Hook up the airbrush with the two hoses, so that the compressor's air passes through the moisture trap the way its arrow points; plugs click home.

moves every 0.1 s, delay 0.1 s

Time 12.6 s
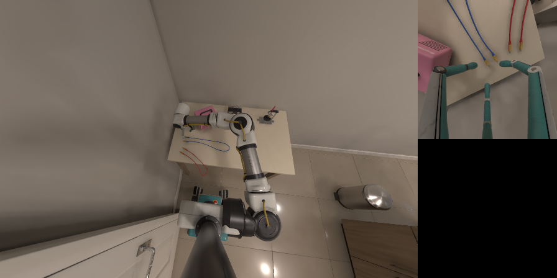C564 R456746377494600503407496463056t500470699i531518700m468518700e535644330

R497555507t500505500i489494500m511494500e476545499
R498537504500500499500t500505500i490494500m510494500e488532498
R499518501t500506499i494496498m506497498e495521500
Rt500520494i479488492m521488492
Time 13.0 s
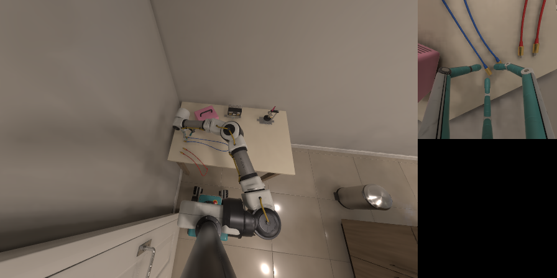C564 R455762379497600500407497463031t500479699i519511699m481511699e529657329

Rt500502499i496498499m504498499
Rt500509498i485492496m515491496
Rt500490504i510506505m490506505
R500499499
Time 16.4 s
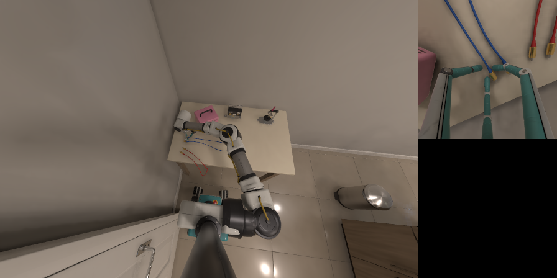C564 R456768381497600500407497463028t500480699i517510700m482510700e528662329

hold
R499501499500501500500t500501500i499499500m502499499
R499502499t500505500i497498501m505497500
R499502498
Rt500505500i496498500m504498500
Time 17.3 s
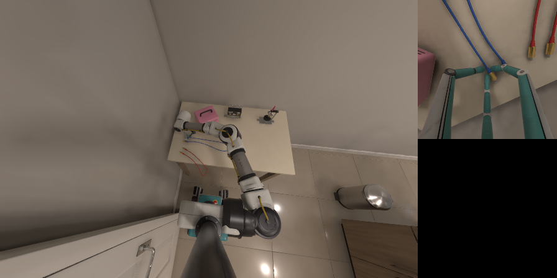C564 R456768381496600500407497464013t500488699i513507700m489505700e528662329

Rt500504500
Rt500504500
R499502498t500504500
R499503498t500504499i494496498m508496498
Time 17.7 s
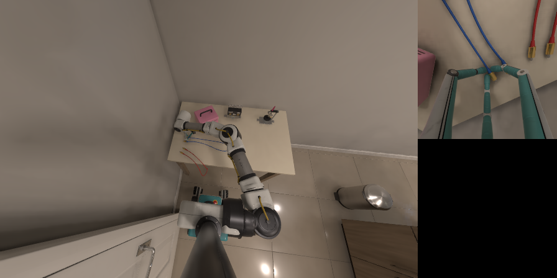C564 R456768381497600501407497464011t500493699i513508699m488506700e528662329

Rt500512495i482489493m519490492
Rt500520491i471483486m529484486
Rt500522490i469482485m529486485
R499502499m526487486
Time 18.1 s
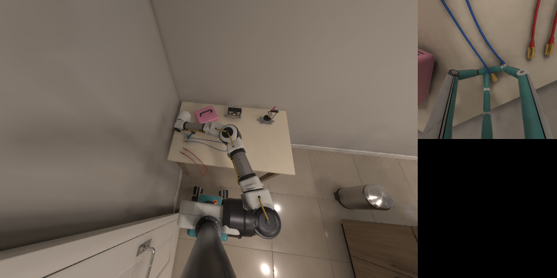C564 R456769381496600500407497464002t500496698i511507698m495501697e528663329

R499503499
R499502499
R499499499m525487487
R499495499
R499488499
R499480499t500514494i479487491m517492492
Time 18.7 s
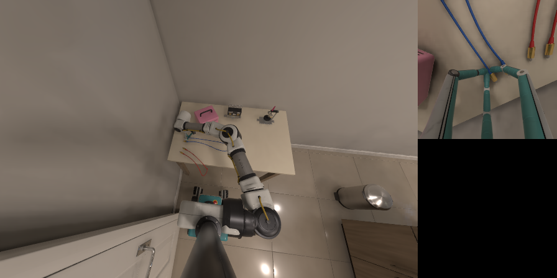C564 R456768380496600500407497464002t500496698i511507698m495501697e528662329

R500475499
R500475499
R500483500
hold
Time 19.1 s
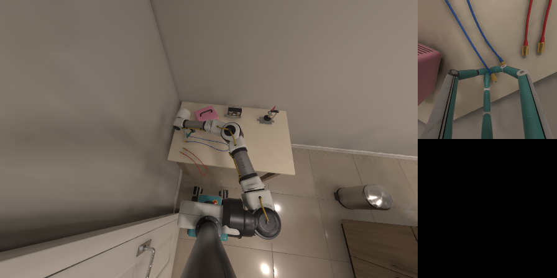C564 R456760380496600500407497464002t500496698i511508698m495501697e530657330

R499497499
hold
hold
R509490496501502500500e511488502
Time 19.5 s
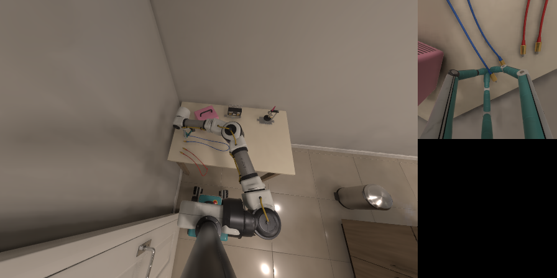C564 R456759380496600500407497464002t500496698i511508698m495501697e530657330

R520481493502505501500e529475504
R536474491507510504500
R546474488512514507500
R552477486516517510500
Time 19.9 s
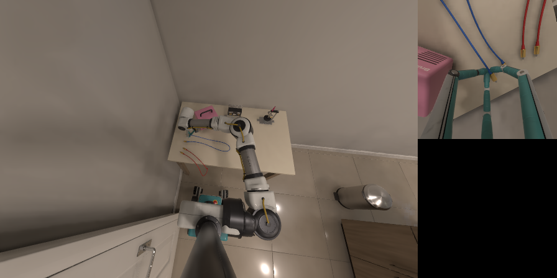C565 R467752379493599509404496474002t500496698i511508698m495501697e547645331

R551481485518519512500
R549486485519520514500
R547489485518521515500
R547491487516522515500t500515494i478486491m518491492
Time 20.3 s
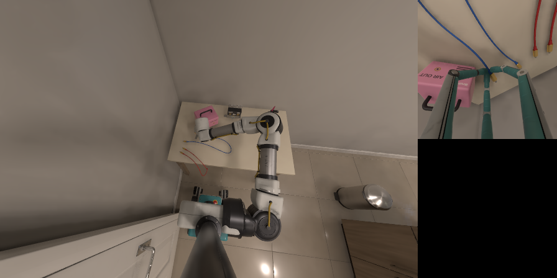C564 R484746377483592535401484495002t500496698i511508698m495501697e574636327

R548491490514523514500e569525481
R550492494509524513500t500517493i475484489m521489490e561523478
R551492497505525512500t500520491i472482486m524488488e554519475
R553493499500526510500t500518492i474484487m522489489e548513474
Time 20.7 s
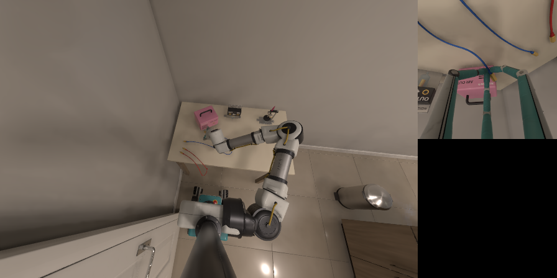C564 R502743375481583552408466521002t500496698i510507699m495501697e596644320

R554493502498526509500t500514495i479486491m517492493e542510475
R554493505497526509500e539505473
R554494507496526508500m517492492
R554495510492525506500t500514494
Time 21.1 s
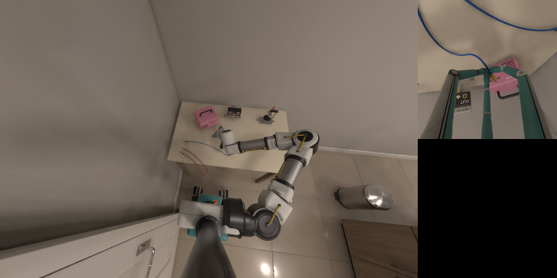C564 R522741378489584554424458550002t500496698i511508699m495501697e611647311

R552496514487524505500
R550496520482522503500
R547496524479520502500t500516493i477485489m519491491
R544496530477518501500t500518492i474483487m522489489
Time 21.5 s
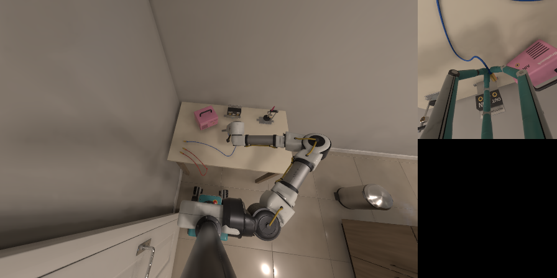C564 R542741384498592538444467576002t500496698i511508699m495501697e614642307

R541497536477516501500t500520491i471482486m525487488
R537498546479512501500t500521490i470481484m526487486e466499527
R531500551482507501500e459508531
R519500544489503500500i470481485
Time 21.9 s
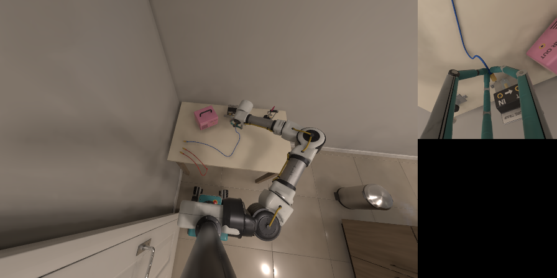C564 R556741398501599512458489590001t500496698i510508699m496501697e603640315

R510500531495501500500
R504498516
Rt500514494i479485490m518491492
Ri479486490m517491492
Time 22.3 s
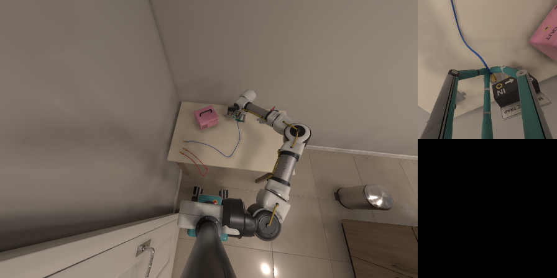C564 R559741405500600507459494591001t500496698i510508699m496501697e597643319

hold
hold
R499499499
hold
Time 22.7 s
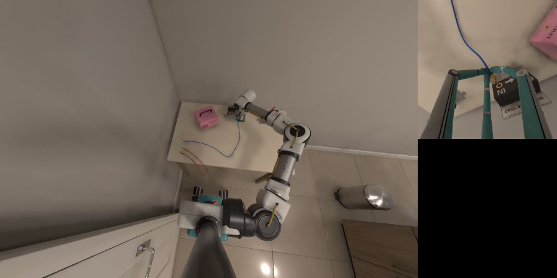C564 R559741405501600508459493591002t500496698i510508699m496501697e597643319

hold
R498499503502499500500
R497499507503498500500
R498499509503498500500
R499499510
R499498509504500499500
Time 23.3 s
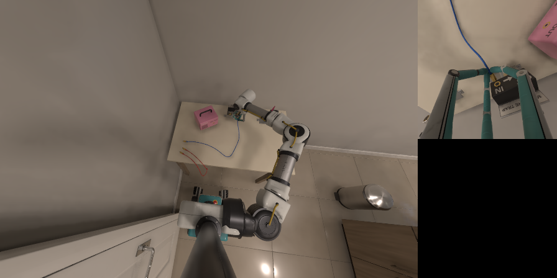C564 R559741408500599510457491590002t500496698i510508699m496501697e596644320

R499498508507500499500
R499498506510500498500t500515494
R499497507510500499500t500518493i476485489m520491491
R499497509509500499500t500521492i472484487m523490489e506498496
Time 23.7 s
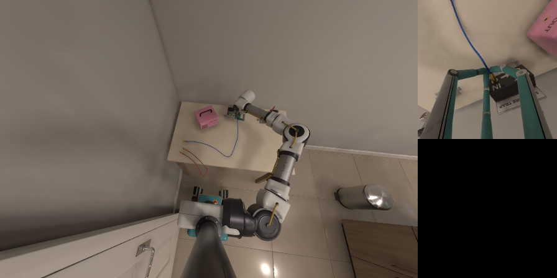C564 R559741411502598518457485589003t500494698i511506699m495499697e598644319

R499496511508500499500t500524490i469483485m526489487e503498498
R499496513506500500500i469485485e499500501
R499496514504500500500
R499496513
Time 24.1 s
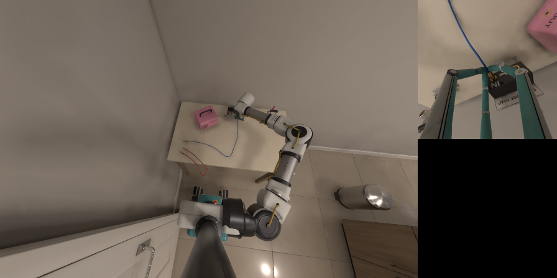C564 R559741414503597525457479587005t500491699i511501699m496495696e599643319

hold
Rm525494488
hold
hold
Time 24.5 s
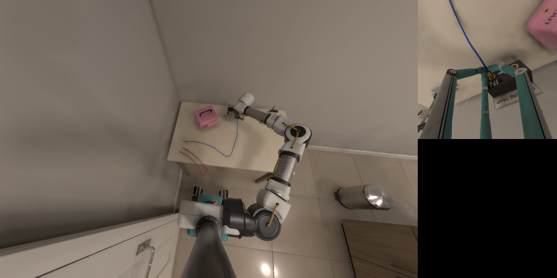C564 R559741415503597525456479587007t500490700i511501699m496494696e598643320

R499498502t500528488
R499499496
R499499492
R499499491
R499498492t500525489
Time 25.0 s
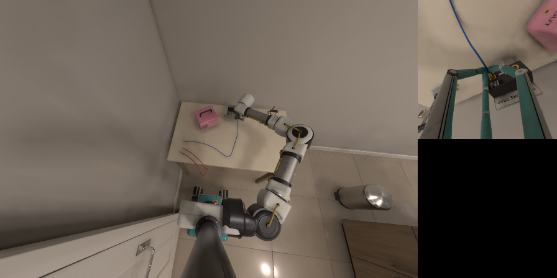C564 R559741413503596526456477587002t500493699i510505699m496498696e601643317

Rt500517493i479488490m517494493
Rt500518493i477485489m520492491
Rt500520492i474483487m523489489
Rt500522490i471481485m526487487
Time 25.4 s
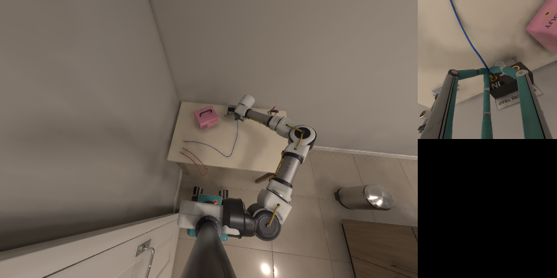C565 R559741411503596527456477587001t500495698i509508699m496501697e602642316

R499498498t500522490i470481484
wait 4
Rt500516492i477484488m520491490
R499498496t500500498i492493496m504500498
Rt500487501i505501500m490508502
Rt500484502i508502500m487509502
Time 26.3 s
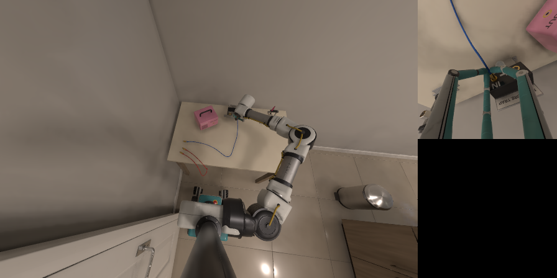C565 R559741411503596527456477587004t500494697i510508699m495501697e602642316

Rt500484502i510503500m488509502
Rt500495501i505502501m492506502
Rm498502501
R498499499t500502500i499500500
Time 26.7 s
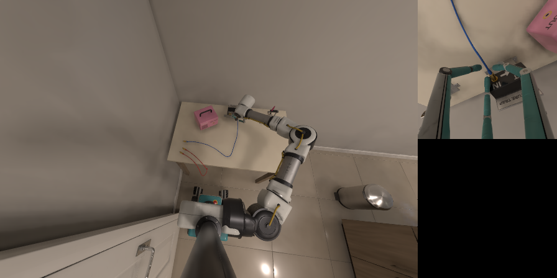C564 R559741411503596527456477587029t500479700i518510700m482510700e602642316

R498499498
R498499497
R498497495m501501500
R499495494m501500500
R499490492
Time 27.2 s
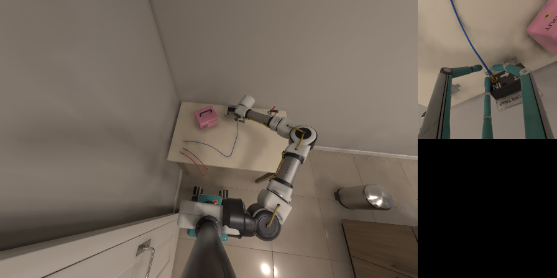C564 R559741410503596527456477587029t500479700i518510699m482511700e603642315

R498484491
R494479485
R487478477501500500500
R473478469504496499500e511485488
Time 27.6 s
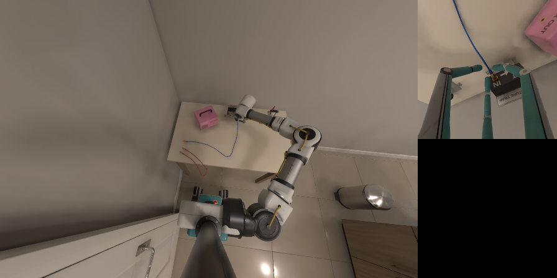C564 R558736406503596527456477587028t500479700i518510699m483511700e606638312

R459481463508491499500e510484488
R448487463512485498500e508490491
R444493466515481497500
R442499470516477497500
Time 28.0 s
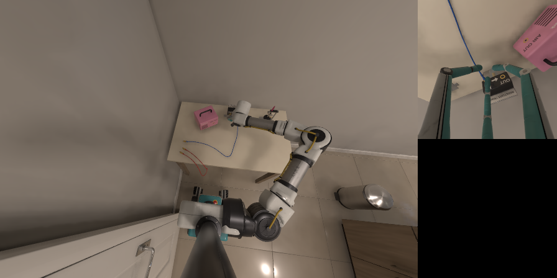C564 R544730395501593538446469578028t500479700i518510699m483511700e609634309

R441503473516475497500
R441506476514474496500e493513509
R441507479511473494500
R441508481507472492500
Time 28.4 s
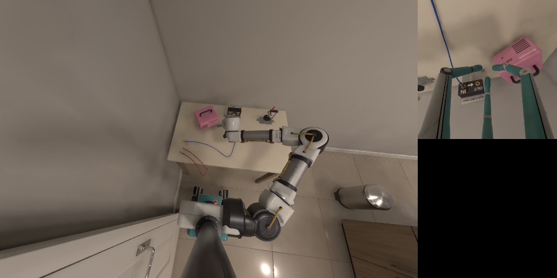C564 R522731386491584553424460551028t500479700i518510699m483511700e606638313

R442510483505472490500
R442512484503472490500e464500521
R442514485502472489500e460495521
R442515487498472489500e453488520
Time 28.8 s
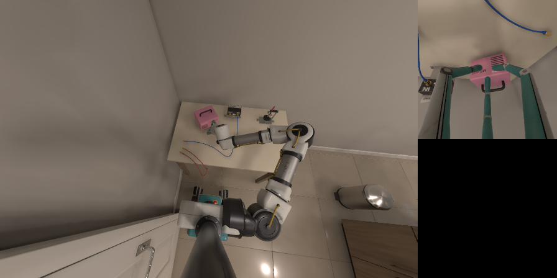C564 R501735380482583553407468518028t500479700i518510699m483511700e592638321

R444517489494473487500e443482519
R445517492488475486500e430477517
R447517494483477484500e421478514
R448519495479479484500e420493512
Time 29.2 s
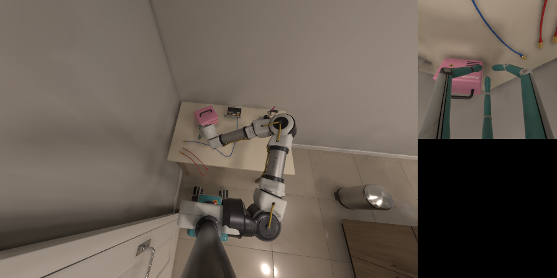C564 R481742376481590539402484488028t500479700i518510699m483511700e568631327

R448522495477481485500
R448530493478484487500
R448537491480487490500
R459536491486491493500
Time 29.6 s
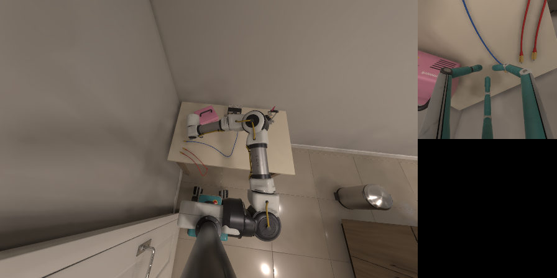C564 R464752373493599510405496469028t500479700i518510699m483511700e541641330

R472528493
R487516496
R495507498500500500500
hold
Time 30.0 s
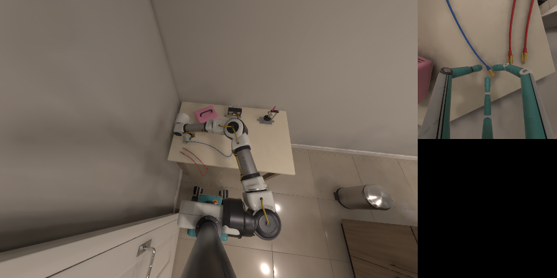C564 R456761369497600500407497464028t500479700i518510699m483511700e533651330

hold
hold
hold
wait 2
R500504502
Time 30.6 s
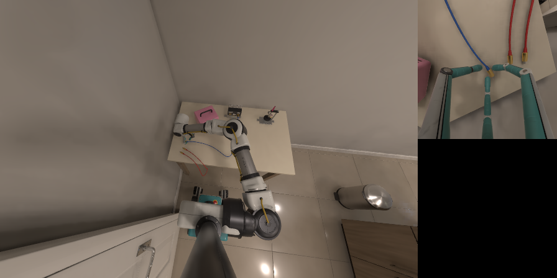C564 R455762370497600500407497464028t500479700i518510699m483511700e532651330

R499510504501500500500
R498514503e498518500
R498514501e500519500
R499512499e502518500
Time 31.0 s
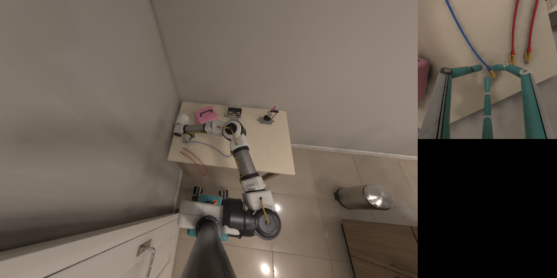C564 R455765371497600501407497464028t500479700i518510699m483511700e532656330

R500509499t500503500i498499500m502498500e503516500
R500506499t500505500i496498500m504497500
R500503499t500505500i496498500m504497500
Rt500505500i496498500m505497500
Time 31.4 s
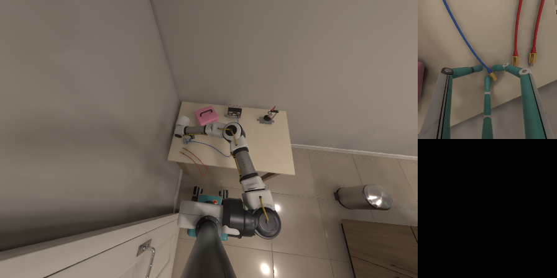C564 R455769371497600501407497464022t500483699i515509699m485508700e532659330

Rt500505500i496498500m505497500
R498502498t500505500i496498500m505497500
Rt500504500i501500500m501500499
Rt500505500i501501500
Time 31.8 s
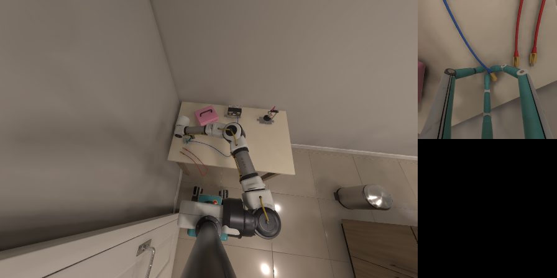C564 R455769371497600501407497464013t500488699i513507699m489505700e532660330

R499502497
Rt500504500m500501500
Rt500504500
Rt500504500
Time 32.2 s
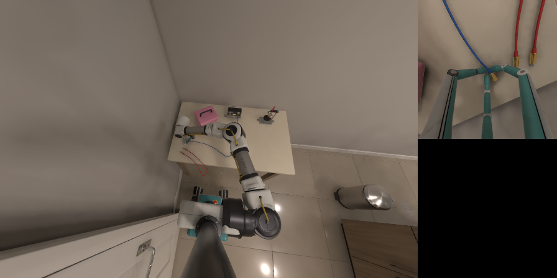C564 R455769371497600501407497464011t500492699i513508699m488506699e532660330

R498503498t500505500
Rt500505500
Rt500504498i495497498m505497498
Rt500512494i483490493m517490493
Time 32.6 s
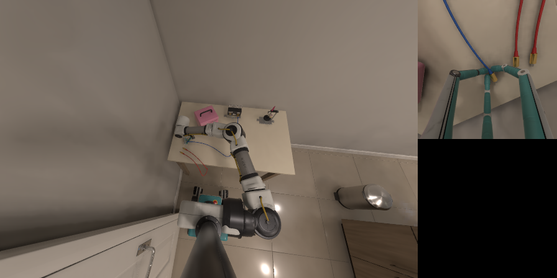C564 R455769371497600501407497464009t500496700i514508699m489507699e532660331

R498504497t500520490i472483487m527484487
Rt500522490i470482486m527485486
hold
R499499499
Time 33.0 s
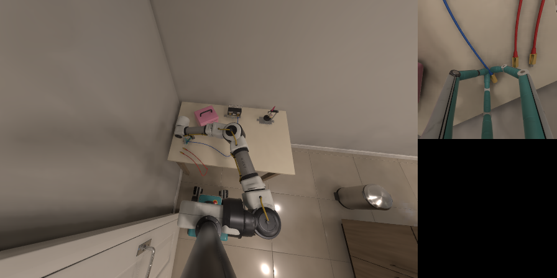C564 R455769371497600501407497464001t500498698i511508698m495502697e532660331

R498495499
R498488499
R499480499
R500476499
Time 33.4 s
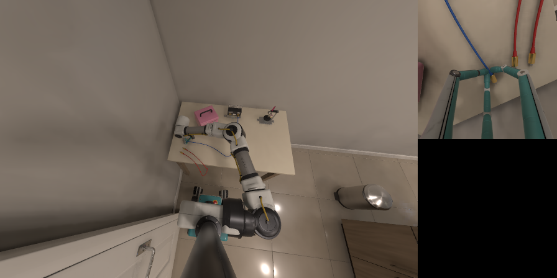C564 R455767370496600501407497464001t500498698i511508698m495502697e533658330

R500475499
R499482499
hold
hold
